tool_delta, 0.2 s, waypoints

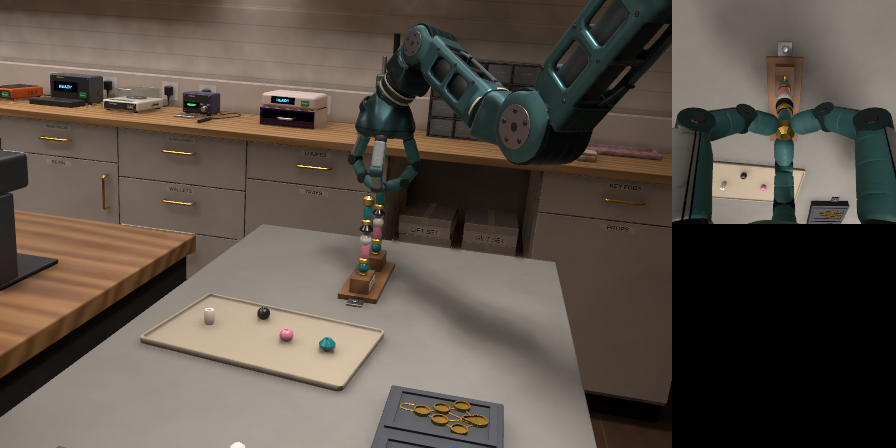R 88 246 1097, 0 100 0, 73 0 -68, 14, tips 0 -15 136, 14 8 137, -14 8 137. Camera 1265, 2 27 96, 100 -6 0

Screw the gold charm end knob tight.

R501500500500500456504t500497500i502501500m498501500
